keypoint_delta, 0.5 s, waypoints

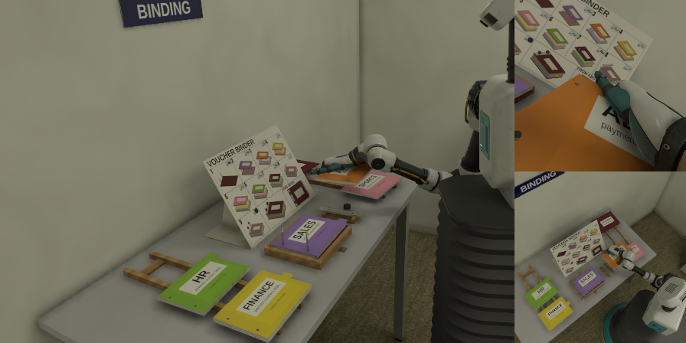R 182 626 1433, -40 92 0, -82 -36 44, 0, tips 64 97 78, 22 46 65, 5 46 62, -13 46 58, -30 48 60. Base. Camera 696, -3 36 93, 100 9 0

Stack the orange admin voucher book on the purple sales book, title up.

R500500500500500500500500500t500499501i500501497m500502497r500502498l500500498 B552638501
